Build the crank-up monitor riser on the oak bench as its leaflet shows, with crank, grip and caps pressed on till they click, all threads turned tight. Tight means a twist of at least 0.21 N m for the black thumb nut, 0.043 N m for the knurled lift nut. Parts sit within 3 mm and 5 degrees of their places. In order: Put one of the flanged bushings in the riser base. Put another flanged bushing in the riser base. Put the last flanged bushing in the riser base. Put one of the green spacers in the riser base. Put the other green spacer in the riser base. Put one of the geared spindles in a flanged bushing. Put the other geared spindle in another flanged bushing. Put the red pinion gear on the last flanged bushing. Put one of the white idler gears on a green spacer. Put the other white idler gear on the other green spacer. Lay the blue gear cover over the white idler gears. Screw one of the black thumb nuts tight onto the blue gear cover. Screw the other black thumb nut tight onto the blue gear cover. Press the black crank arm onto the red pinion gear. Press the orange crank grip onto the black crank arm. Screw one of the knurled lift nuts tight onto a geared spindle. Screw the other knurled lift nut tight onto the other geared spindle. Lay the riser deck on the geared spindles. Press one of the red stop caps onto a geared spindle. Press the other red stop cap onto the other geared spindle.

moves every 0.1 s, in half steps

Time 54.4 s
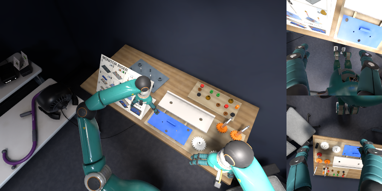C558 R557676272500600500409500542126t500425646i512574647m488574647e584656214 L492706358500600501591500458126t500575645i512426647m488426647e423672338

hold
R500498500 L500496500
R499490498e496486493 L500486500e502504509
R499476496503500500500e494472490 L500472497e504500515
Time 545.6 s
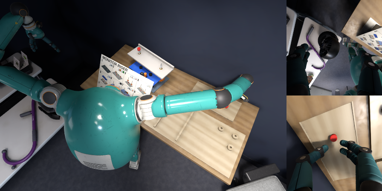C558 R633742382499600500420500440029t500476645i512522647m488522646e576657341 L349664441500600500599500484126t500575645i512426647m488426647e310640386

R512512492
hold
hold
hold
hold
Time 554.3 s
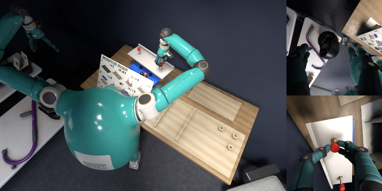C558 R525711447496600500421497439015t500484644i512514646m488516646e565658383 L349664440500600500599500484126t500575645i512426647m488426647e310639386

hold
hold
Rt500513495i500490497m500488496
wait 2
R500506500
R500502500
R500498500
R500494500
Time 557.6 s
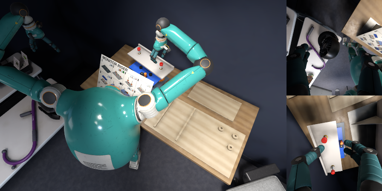C558 R517687436498600500421498439050t500466645i512533647m488533646e564649380 L349664441500600500599500484126t500575645i512426647m488426647e310640386

R457424445499500498500
R457428445499500498500
R460436446499500498500
R465458452499500498500
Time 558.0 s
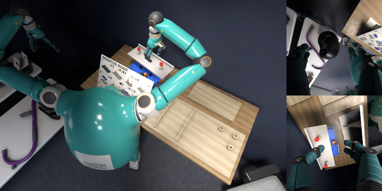C558 R509673426499600501421500439050t500466645i512533647m488533646e562641379 L349664441500600500599500484126t500575645i512426647m488426647e310640386

R473482464
R485496481
hold
hold
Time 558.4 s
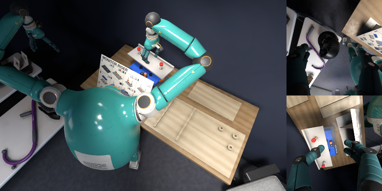C558 R505671421500600500421500439050t500466645i512533647m488533646e561640378 L349664441500600500599500484126t500575645i512426647m488426647e310640386

hold
hold
hold
hold
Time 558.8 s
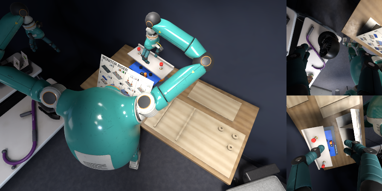C558 R505671421500600500421500439050t500466645i512533647m488533646e561640379 L349664441500600500599500484126t500575645i512426647m488426647e310640386

hold
hold
hold
hold
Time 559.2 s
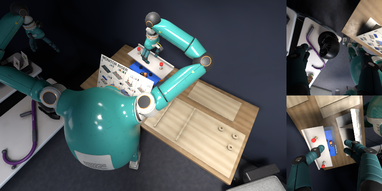C558 R505671421500600500421500439050t500466645i512533647m488533646e561640379 L349664441500600500599500484126t500575645i512426647m488426647e310640386

done
